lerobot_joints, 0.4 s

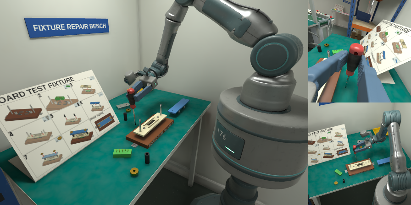R joints 63 54 107 78 72 20, 459 -334 162, 79 50 -35, 54 -84 0, 31. Torso joints 258. Base. Camera 589 408 483, -29 -85 -43, -95 32 0
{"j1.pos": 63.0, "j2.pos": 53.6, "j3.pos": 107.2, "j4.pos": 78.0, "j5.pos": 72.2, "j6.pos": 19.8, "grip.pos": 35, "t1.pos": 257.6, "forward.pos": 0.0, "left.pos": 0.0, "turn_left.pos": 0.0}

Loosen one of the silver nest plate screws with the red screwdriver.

{"j1.pos": 63.7, "j2.pos": 52.6, "j3.pos": 107.5, "j4.pos": 76.1, "j5.pos": 70.1, "j6.pos": 20.8, "grip.pos": 32, "t1.pos": 257.4, "forward.pos": -0.1, "left.pos": 0.0, "turn_left.pos": 0.0}
